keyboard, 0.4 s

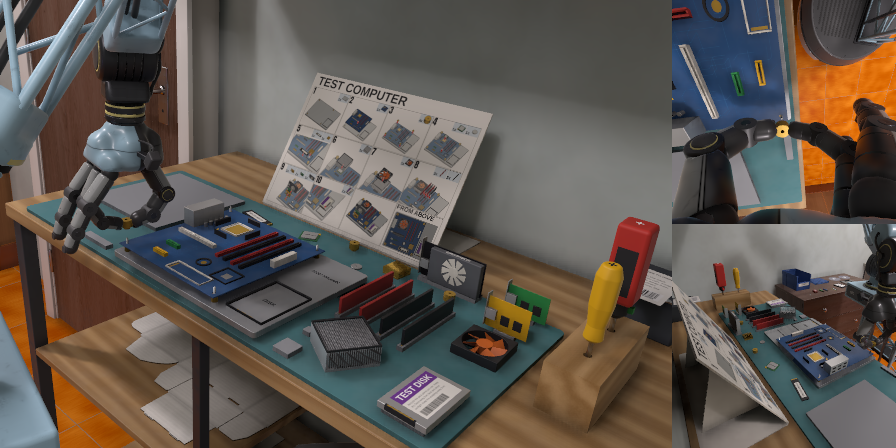R -313 446 984, -4 100 -3, -77 -5 -63, 12, tips 0 -21 157, 30 99 175, 0 14 159, -30 95 177. Base. Camera 514, 3 39 92, 100 -8 0

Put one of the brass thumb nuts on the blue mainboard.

> a1 f14 w1 j1 x12
